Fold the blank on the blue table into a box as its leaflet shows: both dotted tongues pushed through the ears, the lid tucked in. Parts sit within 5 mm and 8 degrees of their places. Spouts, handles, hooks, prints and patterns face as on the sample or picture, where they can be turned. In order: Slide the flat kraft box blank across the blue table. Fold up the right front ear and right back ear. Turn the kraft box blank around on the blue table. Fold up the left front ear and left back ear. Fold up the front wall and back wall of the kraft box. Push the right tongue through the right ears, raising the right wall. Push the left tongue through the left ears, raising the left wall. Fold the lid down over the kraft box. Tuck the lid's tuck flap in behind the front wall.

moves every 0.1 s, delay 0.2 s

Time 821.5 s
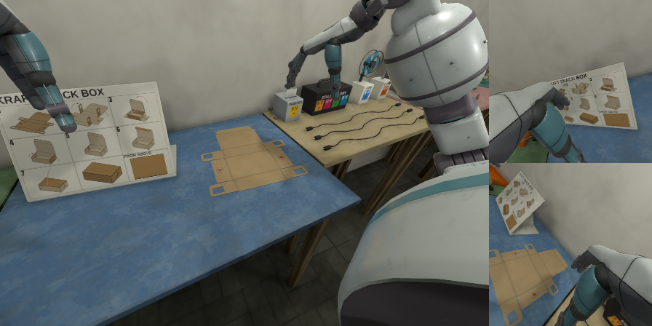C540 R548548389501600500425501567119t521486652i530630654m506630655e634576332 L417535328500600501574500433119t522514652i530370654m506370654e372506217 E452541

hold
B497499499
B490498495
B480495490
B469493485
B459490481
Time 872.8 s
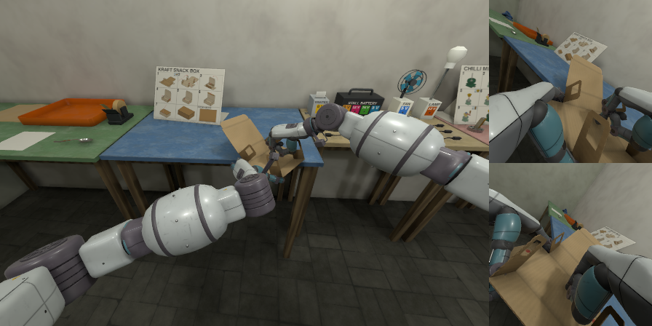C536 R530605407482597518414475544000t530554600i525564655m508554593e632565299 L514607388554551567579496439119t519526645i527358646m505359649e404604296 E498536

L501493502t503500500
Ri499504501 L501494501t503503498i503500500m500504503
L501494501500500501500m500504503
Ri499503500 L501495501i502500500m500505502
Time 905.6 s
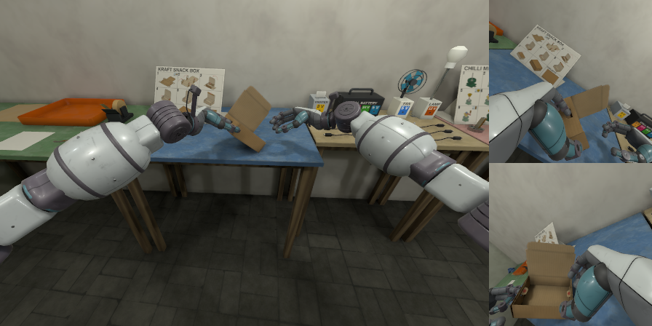C536 R533584427409538485485505599045t522522653i529595654m506580654e624574302 L487572409582546534542493410039t522483653i522401654m508446593e374580290 E498536

Rt500504500i500496500m500495500
Rt500504500i500496500m500495500
Rt499504500i500496500m500495500
Rt499505500i500496500m500495500 Li500500501
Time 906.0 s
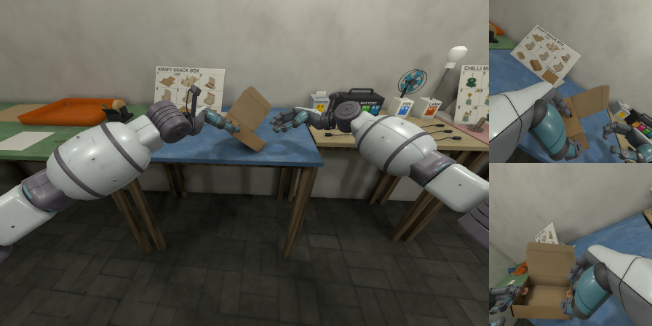C536 R533584427409538485485505599034t522527653i529589654m506574654e624574302 L487572409582546534542493410039t522483653i521401654m508446593e374580290 E498536

Rt500505500i500496500m500495500
Rt500505500i500496500m500495500
Rt500505500i500496500m500496500
Rt500505500i500496500m500497500
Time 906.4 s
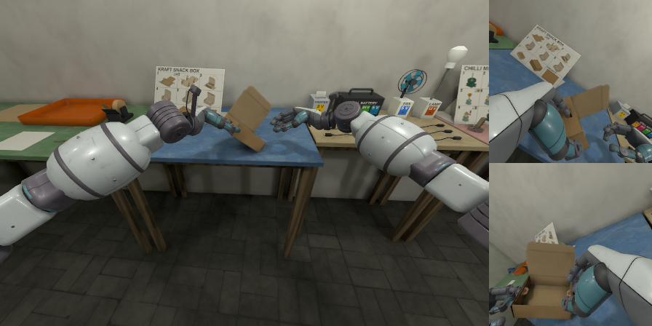C536 R533584427409538485485505599023t521532653i529585654m506568655e624574302 L487572409582546534542493410039t522483653i521400655m508446593e374580290 E498536

Rt500505500i501496500
Rt500505500i501496500
Rt500505500i500496500
Rt500505500i500496500 Li501501499
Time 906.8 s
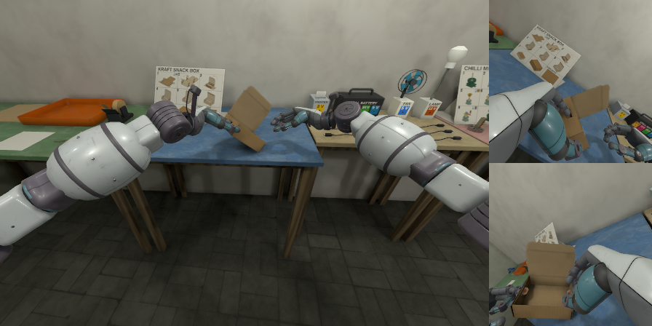C536 R533584427409538485485505599013t522538653i530580654m506564655e624574302 L487572409582546534542493410039t522483653i521400655m508446593e374580290 E498536

Rt500505500i500495500
Rt500505500i500495500
Rt500505500i500495500
R500501500t500499500i500498500m500508500
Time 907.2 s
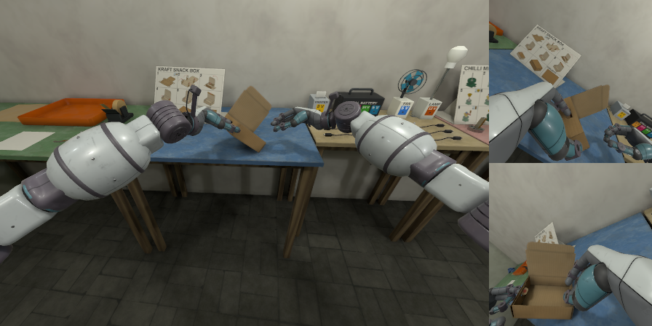C536 R533584427409538485485505599005t522544653i530574655m506564655e624574302 L487572409582546534542493410039t522483653i522402654m508446593e374580290 E498536

R500504502501500500500t500494500i500503500m500511500 L498503499501500500500
R499508503503499500500t500490500i500508500m500513500 L494507499
R498510504503499499500t500489500i500511500m500512500 L490512499502499499500
R498510505503499499500t500489500i500511500m500512500 L488515499504499499500
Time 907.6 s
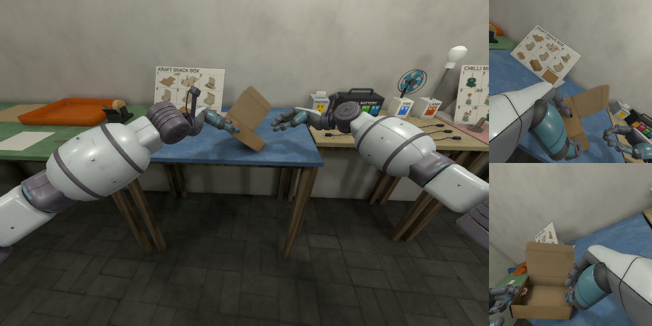C536 R533585427409539485485504599009t522543653i530573654m506572654e623574302 L486573409582546535542494409039t522483653i522402654m508446593e374580290 E498536

R499510505503499499500t500489500i500511500m500512500 L489519498505499499500
R498511504504499500500t500488500i500511500m500512500 L490520499504499500500
R498510504504499500500t500488500i500512500m500511500 L492521500504499500500e497513489
R499510505503499500500t500488500i500512500m500511500 L494521501504499499500e498514489
